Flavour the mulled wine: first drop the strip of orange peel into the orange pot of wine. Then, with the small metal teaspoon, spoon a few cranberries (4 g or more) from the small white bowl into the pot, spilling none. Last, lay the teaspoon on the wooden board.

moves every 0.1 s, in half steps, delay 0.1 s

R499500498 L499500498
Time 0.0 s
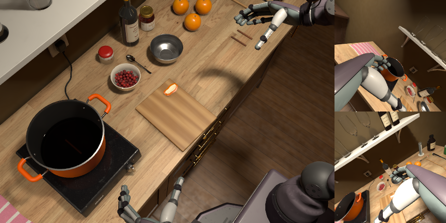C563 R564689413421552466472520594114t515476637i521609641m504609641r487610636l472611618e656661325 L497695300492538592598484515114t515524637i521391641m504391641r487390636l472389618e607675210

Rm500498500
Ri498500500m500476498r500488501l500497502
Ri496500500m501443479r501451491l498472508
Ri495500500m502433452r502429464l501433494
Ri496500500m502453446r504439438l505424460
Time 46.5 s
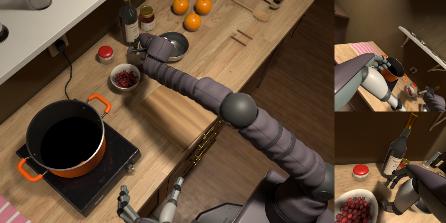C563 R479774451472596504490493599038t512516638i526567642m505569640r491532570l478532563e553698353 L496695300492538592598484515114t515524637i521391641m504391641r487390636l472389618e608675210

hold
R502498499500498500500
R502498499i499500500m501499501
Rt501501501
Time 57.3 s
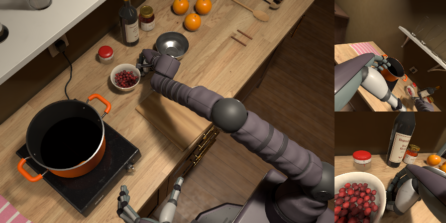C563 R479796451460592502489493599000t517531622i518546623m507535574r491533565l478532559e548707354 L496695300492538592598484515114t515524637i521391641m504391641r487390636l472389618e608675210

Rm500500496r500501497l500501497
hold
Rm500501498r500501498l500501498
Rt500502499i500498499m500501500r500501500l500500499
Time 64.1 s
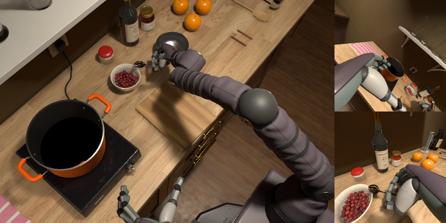C563 R494776443442582501503500600000t517531622i518546622m507536572r491534563l478534557e562685348 L496695300492539592598484515114t515524637i521391641m504391641r487390636l472389618e608675210

R607506449487526501500t501504498m500500499r500500499
R609510457489530502500t501505498i500497499m500500498l500500499
R613514467494534501500r500500498
R614518478494534501500m500501498r500501498l500501498
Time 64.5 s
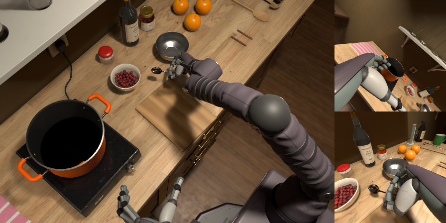C563 R512778435442581504518508598000t517531622i518546623m507536571r491534562l478534556e565677340 L496695300492539592598484515114t515524637i521391641m504391641r487390636l472389618e607675210

R615522487496534500500
R615522496496532500500
R615522498496532500500t501504498
R616522500497532502500t501503498i500498499m500499501r500499501l500499501
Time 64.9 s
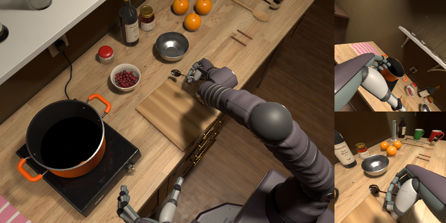C563 R531781434443581513536510593000t517531622i518546623m507537570r491535561l478535555e565676334 L496695300492538592598484515114t515524637i521391641m504391641r487390636l472389618e607675210

R614520501497534502500
R614520501497534502500m500499502r500499502l500499502
R615518503497536502500e496506505
R615518503498536504500e497506511
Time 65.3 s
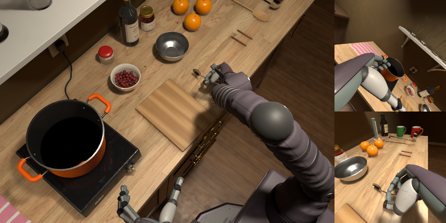C563 R549785434445581522553513584000t518532621i518546623m507535571r491534562l478533556e566676333 L496695300492538592598484515114t515524637i521391641m504391641r487390636l472389618e607675210

R614516505498536504500e498506517
R611516508498534504500e502504524
R608514511497532502500e503506529
R593512509497528502500
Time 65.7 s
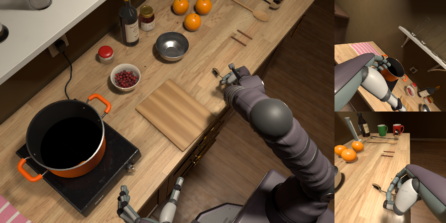C563 R568788436449580532568516571000t518532621i518546623m507535571r491534563l478533557e566676336 L496695300492538592598484515114t515524637i521391641m504391641r487390636l472389618e607675210

R572508509497522502500
R544506504498514501500
R523502503
hold
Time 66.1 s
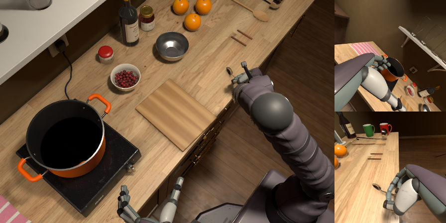C563 R580790438452580536576517562000t518532621i518546623m507535571r491534563l478533557e567677341 L496695300492538592598484515114t515524637i521391641m504391641r487390636l472389618e607675210

hold
hold
R504504495497502506500
R507508496492502514500
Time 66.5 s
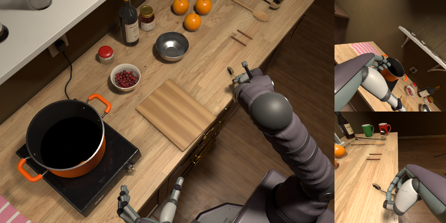C563 R580790438452580536576518562000t518532621i518546623m507535571r491534563l478533557e567677341 L496695300492538592598484515114t515524637i521391641m504391641r487390636l472389618e607675210

R510512494488502519500
R511512496487500521500
R510512494487500521500
R510512494487500521500
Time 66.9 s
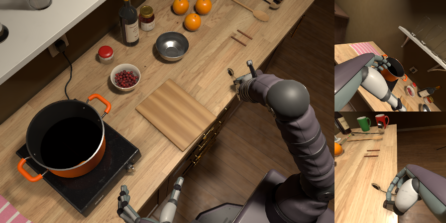C563 R581792437444577532575529560000t518532621i518546623m507535571r491534563l478533557e576672347 L496695300492538592598484515114t515524637i521391641m504391641r487390636l472389618e607675210

R510512494487500521500
R510510494488500519500
R509504495492500514500t500502500i501497499m500500501
R505500497
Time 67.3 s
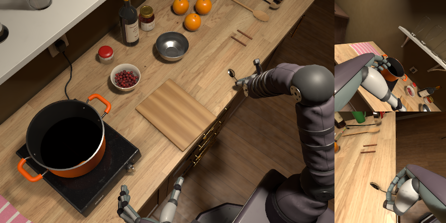C563 R582794436436572527571542557000t518532621i518546623m507535571r491534563l478533557e591668355 L497695300492538592598484515114t515524637i521391641m504391641r487390636l472389618e607675210

hold
hold
hold
Ri500498499
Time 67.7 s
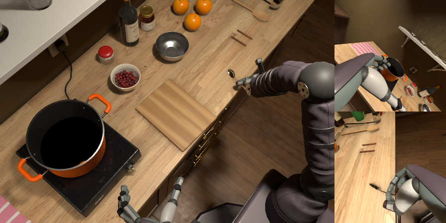C563 R582794436434571526570544557000t518532622i518545623m507535572r491534563l478533557e595667357 L497695300492539592598484515114t515524637i521391641m504391641r487390636l472389618e607675210

Rt500500499i499500500
Rt500498500i500502500
Rt499495501i500505500
Rt499489502i500514500m500500502r500499502l500499502
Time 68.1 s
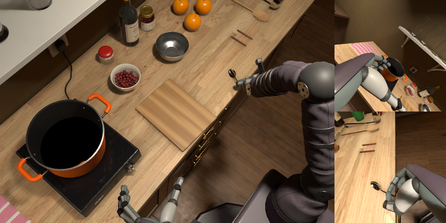C563 R582794436434571526570544557000t518531621i518546623m507535572r491534563l478533557e595667357 L497695300492539592598484515114t515524637i521391641m504391641r487390636l472389618e607675210

Rt499495500i499512500m500500505r500499504l500499504
Ri498508499m500500506r500499505l500499504
Rr500499505l500499503
Ri499500500m499500503l500499502
